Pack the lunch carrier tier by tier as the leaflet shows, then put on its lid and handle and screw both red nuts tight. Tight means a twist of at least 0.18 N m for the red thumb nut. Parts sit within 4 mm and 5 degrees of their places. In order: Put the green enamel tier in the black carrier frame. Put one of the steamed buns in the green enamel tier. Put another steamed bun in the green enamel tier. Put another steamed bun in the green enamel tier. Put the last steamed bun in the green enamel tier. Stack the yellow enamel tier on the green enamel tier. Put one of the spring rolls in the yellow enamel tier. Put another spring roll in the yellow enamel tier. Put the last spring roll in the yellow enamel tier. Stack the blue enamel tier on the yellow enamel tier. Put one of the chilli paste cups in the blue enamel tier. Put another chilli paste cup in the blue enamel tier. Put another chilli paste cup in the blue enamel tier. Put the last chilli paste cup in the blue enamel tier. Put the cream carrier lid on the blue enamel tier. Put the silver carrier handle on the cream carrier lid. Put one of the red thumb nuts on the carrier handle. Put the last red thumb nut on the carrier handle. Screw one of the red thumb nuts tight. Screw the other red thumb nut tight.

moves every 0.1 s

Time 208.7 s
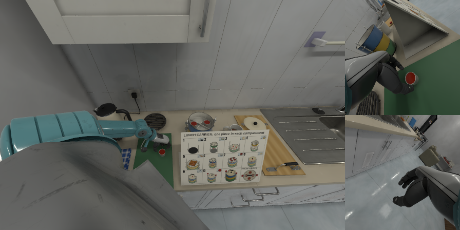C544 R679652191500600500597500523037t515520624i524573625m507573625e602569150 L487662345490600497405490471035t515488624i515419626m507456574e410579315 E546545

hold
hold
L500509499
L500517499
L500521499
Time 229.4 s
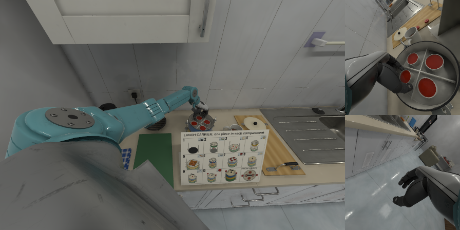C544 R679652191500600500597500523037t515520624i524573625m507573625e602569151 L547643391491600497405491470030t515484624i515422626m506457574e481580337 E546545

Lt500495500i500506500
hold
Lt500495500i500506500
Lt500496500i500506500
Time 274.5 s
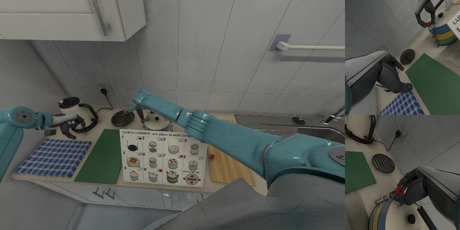C544 R457628381499600500461500592021t516527625i524564625m507564625e527578318 L392614342500600500483500401030t515484624i515422625m506456574e397578249 E474545

R500504500
R500506500
R500505500
R500503500
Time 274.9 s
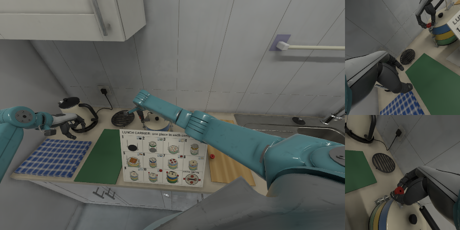C544 R457630381499600500461500592021t516527625i524564625m507564625e527578317 L392614342500600500483500401030t515484624i515422625m506456574e397578249 E474545

hold
hold
hold
R500504500
R500506500t500505499m500498500
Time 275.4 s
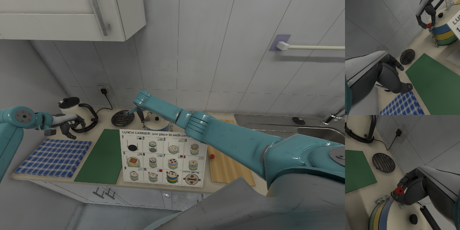C544 R457631381499600500461500592021t516527625i524564625m507564625e527578317 L392614342500600500483500401030t515484624i515422625m506456574e397578249 E474545

R500505500t500502500i500499500m500499500
Rt500499500i500501500m500501500
Rt500498500i500501500
Rt500498500i500502500m500502500
Rt500497500i500503500m500502500
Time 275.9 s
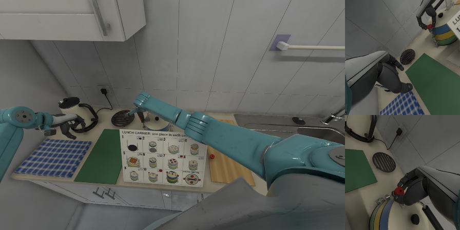C544 R457632381499600500461500592025t515526625i524565625m507566626e526578317 L392614342500600500483500401030t515484624i515422625m506456574e397578249 E474545

Rt500495500i500506500m500507500
Ri500506500
hold
Rt500499500
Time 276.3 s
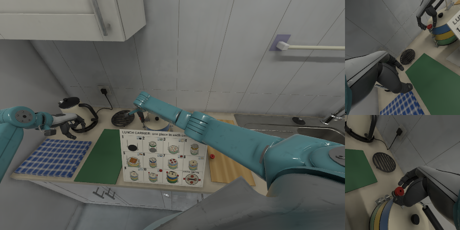C544 R457632381499600500461500592036t515521625i524572626m507572626e526578317 L392614342500600500483500401030t515484624i515422625m506456574e397578249 E474545

hold
hold
R500498500
R500488500
R500474500
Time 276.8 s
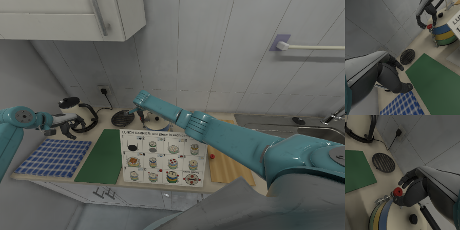C544 R457629381499600500461500592036t515521625i524572626m507573626e527578317 L392614342500600500483500401030t515484624i515422625m506456574e397578249 E474545

R500459500
R503450500t500499500i500502500m499502500
R517455500500499499500t500497500i500503500m499503500
R534467500500497499500e535499513
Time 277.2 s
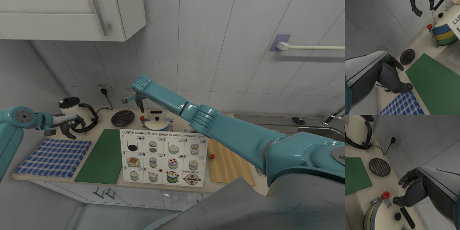C544 R461611381500600501460499592040t515519625i524574626m506575626e532575321 L392614342501600500483500401030t515484624i515422625m506456574e397578249 E474545

R549484501499496499500e549507510
R556494501499496500500e554510505
R559500501499496500500e556511500
R559501501499496500500e556507497
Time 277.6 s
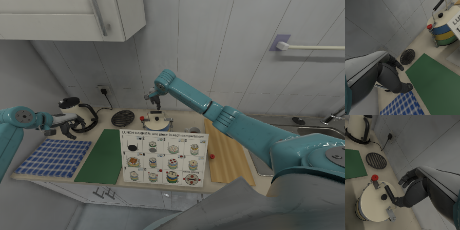C544 R484608382499600501455499589042t515518625i524575626m506575626e553579323 L392614342501600500483500401030t515484624i515422625m506456574e397578249 E474545

R560502500499496499500
R560502500499496499500
R559505498499496500500
R558508496500496500500
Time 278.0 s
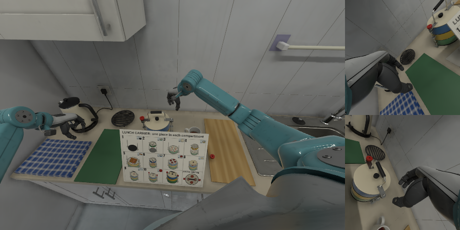C544 R508609381500600500450500586042t515518625i524575626m506575626e575580319 L392614342501600500483500401030t515484624i515422625m506456574e397578249 E474545

R557513493500497500500
R555517491499497500500
R554520489499496500500
R553521488500496500500
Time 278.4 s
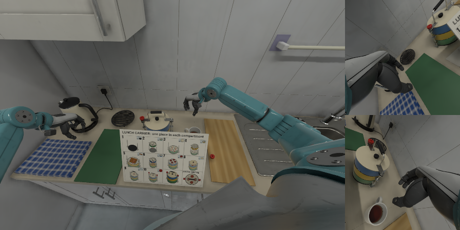C544 R531616376499600500445499584042t515518625i524575626m506575626e596577310 L392614342501600500483500401030t515484624i515422625m506456574e397578249 E474545

R553522487500497499500
R552523486500497499500
R551524484499496500500
R549526482499497500500
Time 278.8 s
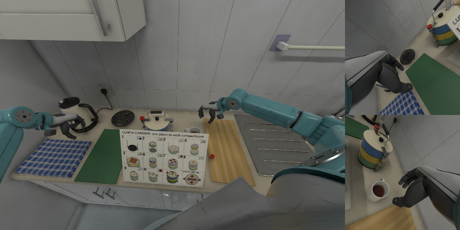C544 R553626370500600500441500581042t515518625i524575626m506575626e613567299 L392614342501600500483500401030t515484624i515422625m506456574e397578249 E474545

R542529476500497500500e525460485
R533533469
R521536462
R509537457499499500500
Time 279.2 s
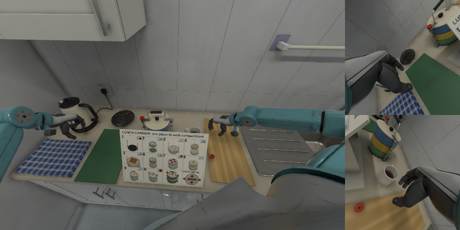C544 R565639356500600500439500579042t515518625i524575626m506575626e621553294 L392614342501600500483500401030t515484624i515422625m506456574e397578249 E474545

R501538454
R497539457
R497541467
R498542478
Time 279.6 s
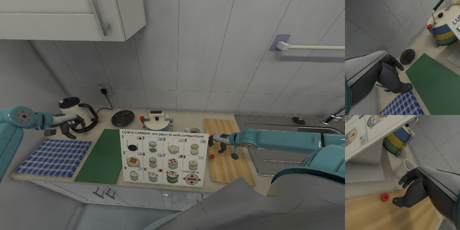C544 R564656341500600500439500579042t515518625i524575626m506575626e622562285 L392614342500600500483500401030t515484624i515422625m506456574e397578249 E474545

R499537489
R499528496
R499515500
hold
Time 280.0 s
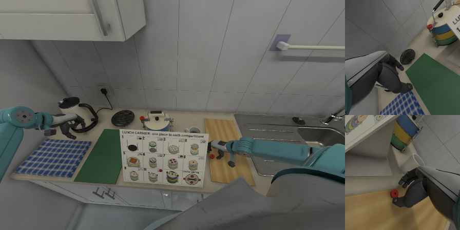C544 R563666339500600500439500579042t515518625i524575626m506575626e619573281 L392614342500600500483500401030t515484624i515422625m506456574e397578249 E474545

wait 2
Li500499501m500500501
Lt500506502i501492502m499499512
Lt500516502i504485502m498486535
Lt501524499i505478499m499463546
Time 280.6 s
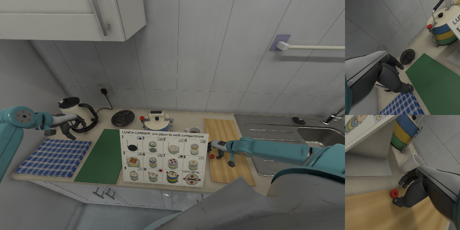C544 R563666339500600500439500579042t515518625i524575626m506575626e619573281 L392614342500600500483500401042t514491626i516414627m505455590e397578249 E474545

Lt501521497i506481497m501443536
Li505488498m502452516
Lm501472502
Lm500489499
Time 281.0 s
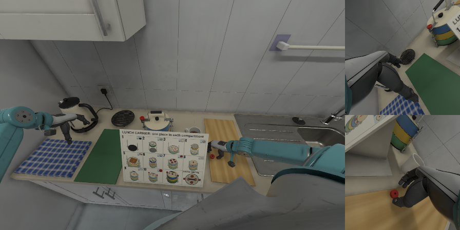C544 R563666339500600500439500579042t515518625i524575626m506575626e619573281 L392614342500600500483500401096t515511623i523394624m506397626e397578249 E474545

hold
R500505500
R500512500
R500517500
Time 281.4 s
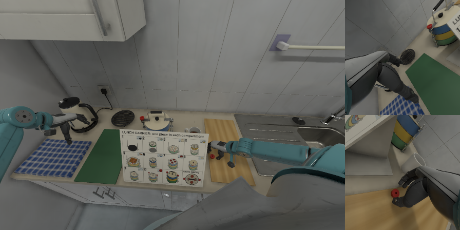C544 R563668339500600500439500579042t515518625i524575626m506575626e618574281 L392614342500600500483500401096t515512623i523396625m506394625e397578249 E474545

R500517500
R500513500
R500507500
hold
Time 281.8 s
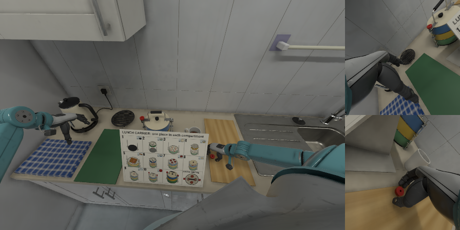C544 R563673339500600500439500579042t515518625i524575626m506575626e616578281 L392614342500600500483500401096t515512623i523396625m506394625e397578249 E474545

hold
Rt500507500i500494500m500494500
hold
Rt500506500i500494500m500494500
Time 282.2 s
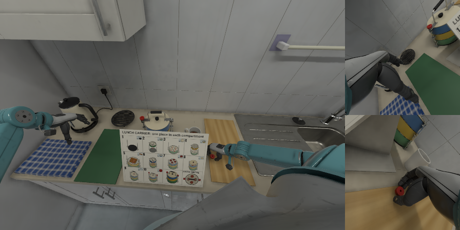C544 R563673339500600500439500579031t515524625i524570626m506570626e616578281 L392614342500600500483500401096t515512623i523396625m506394625e397578249 E474545

Rt500505500i500494500m500494500
Rt500505500i500494500m500494500
Rt500505500i500494500m501494500
Rt500503500i500494500m501494500
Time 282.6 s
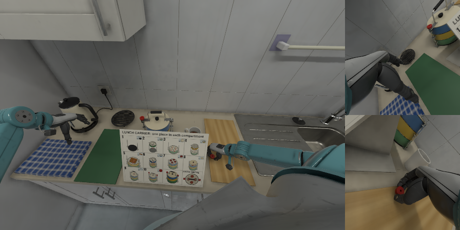C544 R563673339500600500439500579022t515527625i524564626m507564626e616578281 L392614342500600500483500401096t515512623i523396625m506394625e397578249 E474545

Rt500504499i499498499m500498499
Rt501507498i499498499m499498498
hold
hold
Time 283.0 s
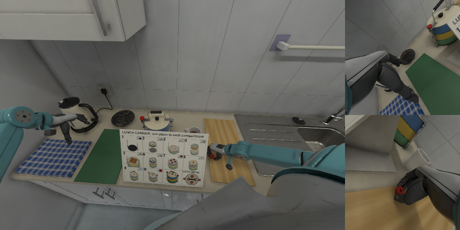C544 R563673339500600500439500579021t515528625i524564626m506564626e616578281 L392614342500600500483500401096t515512623i523396625m506394625e397578249 E474545

Rm500497499
hold
hold
R500488500 L500500500500495500500t500495501i501506501m500506500
R500476502 L500500500500489500500t500490502i501511501m500511500
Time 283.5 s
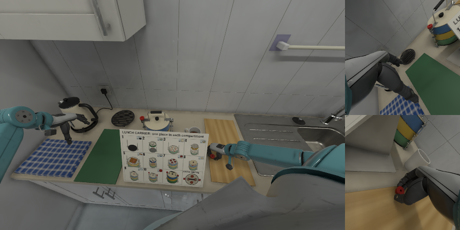C544 R563672339500600500439500579021t515528624i524564626m506564626e617577281 L392614342501600500485500401096t515511623i523398625m506395625e397578249 E474545

R501464510 L500500500500486500500t500486501i500510500m500512500
R501459520 L500500500500485500500t500487500m500512500
R501458531 L500500500500485500500t500490500i500506499m500512500
R501461538500500500500 L500501500500485500500t499490500i500510500m500512500
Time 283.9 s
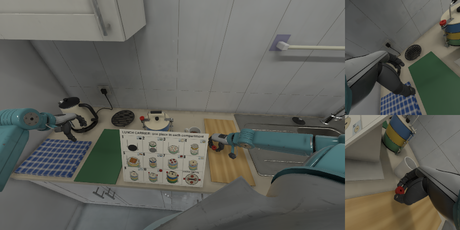C544 R564656346500600500439500579021t515528624i524564626m506564626e620565287 L392614342501600500507500400070t516495625i524409626m506411625e397581247 E474545

R499463540 L500500500500485500500t500488500i500511500m500512500
R495463540 L500499500500485500500t500490500i500511500m500512500
R486464537500501500500 L501500500500486501500t500491500i500511500m500510500
R477465533 L501501501500486501500t500493500i500505500m501505500
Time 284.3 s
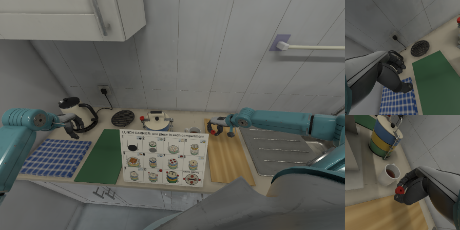C544 R561641363500600500439500579021t515528624i524564626m506564626e618559296 L392614342500600500528500404043t515483625i524424626m506426625e399583248 E474545

R467468528500502500500 L500500500499485500500t500498500i500505500m501503500
R460471524500502500500 L500500500500485500500i500501500m500501500
R456474520500502500500 L500500500500485500500t500497499i500504499m500503499
R454475518501503500500 L500501500500485500500t500498500i500501500m500501500
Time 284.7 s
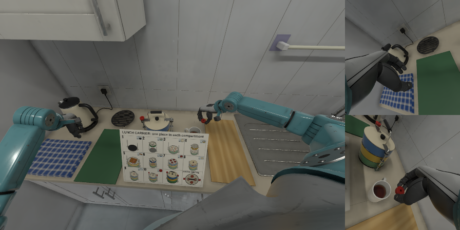C544 R546628373500600499441501581021t515528624i524564626m506564626e610569302 L392614342500600500548500412036t515480625i524428625m506429625e402584249 E474545

R453477517501503500500 L500500500500485500500t500496500i500502500m500502500
R451479515 L500500500499486500500t500499500i500499500m500499500
R449484512500501500500t500505499 L500500500499486500500i501500500m500499500
R447489510 L500500500500485501500t500501500i500499500
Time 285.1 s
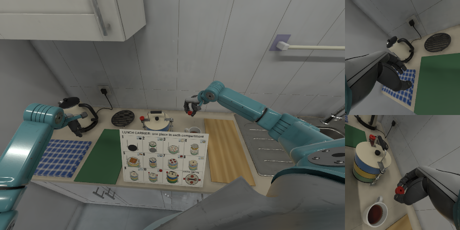C544 R526620380500600499443500582021t515528624i524564626m506564626e594577312 L392614342501600500565499424033t515477624i524429625m507429625e405584252 E474545

R447495506 L500500500500485501500
R449500503 L500500500500486500500
R459508502 L500500500500486500500
R472516501 L500500500500485500500
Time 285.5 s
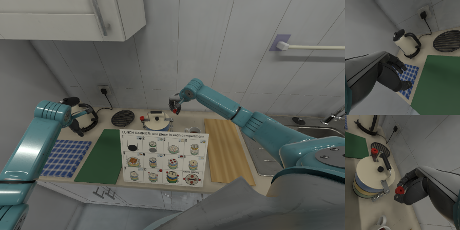C544 R506620382500600499444501583021t515528625i524564626m506564626e576581318 L392614342500600500580500439034t515478624i524428625m507429625e409584255 E474545

R486521501 L500499500500486500500
R495520500 L501499500500488500500
R499513500
hold
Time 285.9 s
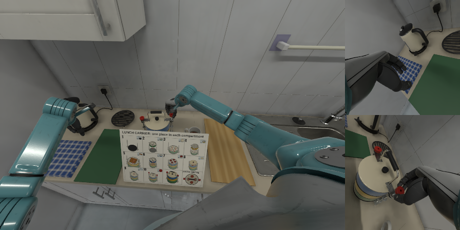C544 R502627382500600500444500583021t515528625i524564626m506564626e572584317 L392614342500600500588500453034t515478624i524428625m507429625e412583258 E474545

L500500500499499500500
hold
R501500500 L500500500500500500500
hold
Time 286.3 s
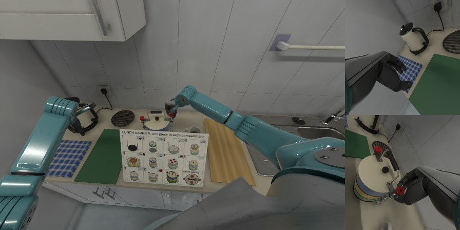C544 R502627382500600500444500583021t515528625i524564626m506564626e572584317 L392614342500600500589499454034t515478624i524428625m507429625e412583259 E474545

hold
R500502500
R501504500
hold
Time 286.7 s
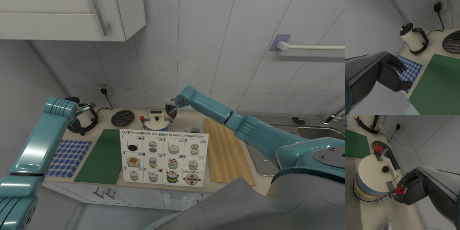C544 R502628382500600500444500583021t515528625i524564626m506564626e572584317 L392614342500600500589499454034t515478624i524428625m507429625e412583259 E474545

R500502499
R500503500500501500500
R500505500
R500505500
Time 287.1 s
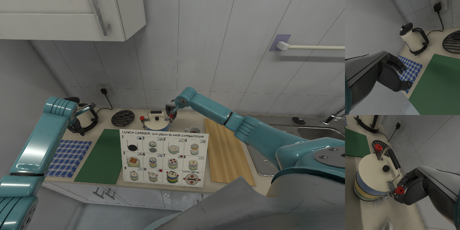C544 R502629382500600500444500583021t515528625i524564626m506564626e572585317 L392614342500600500589499454034t515478624i524428625m507429625e412583259 E474545

R500505500
R500504500
hold
hold
